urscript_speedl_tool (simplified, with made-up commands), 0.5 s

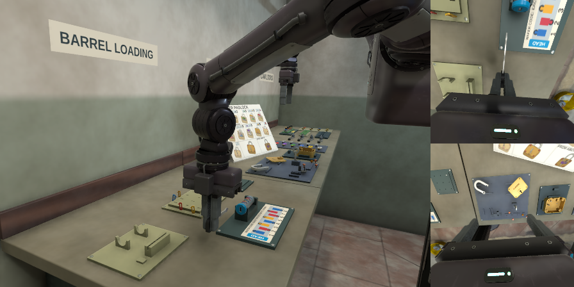R 293 38 1157, 0 100 0, 43 0 90, 110. L -2 270 531, 0 100 0, 90 0 -45, 6. Base. Camera 325, 0 19 98, 100 -3 0

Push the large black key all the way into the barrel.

right: speedl(in_tool([0.000, 0.001, 0.000, 0.00, 0.00, 0.00]), a=5)
right: rq_move(0)
left: speedl(in_tool([0.056, 0.033, 0.023, 0.00, 0.00, 0.00]), a=5)
left: rq_move(255)
set_base([0.000, 0.000, 0.000])
